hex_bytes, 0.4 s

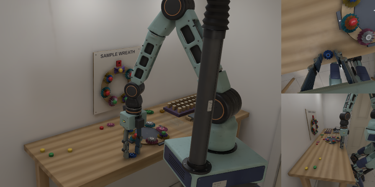R -3 686 1140, 0 100 0, 76 0 65, 49. Base. Camera 1490, 2 35 94, 100 -5 0

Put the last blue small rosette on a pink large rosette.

800800800800800800C03800800800
